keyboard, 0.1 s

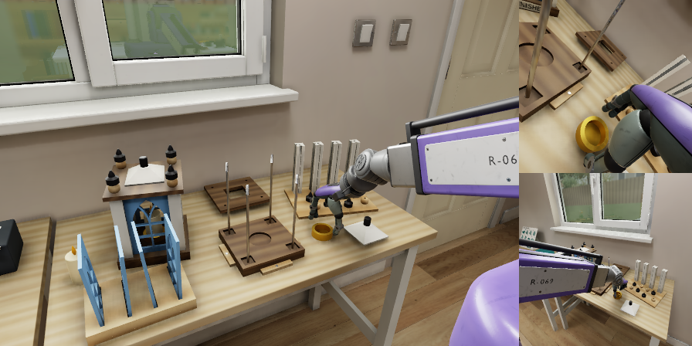R 176 508 735, 0 100 -1, -56 0 83, 70, tips 15 5 122, 24 90 123, 6 90 123, -8 31 78, -18 32 71. Base. Camera 550, 0 44 90, 100 -1 0

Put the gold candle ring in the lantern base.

> f3 x1 thumb 0 2 0 middle 0 -2 0
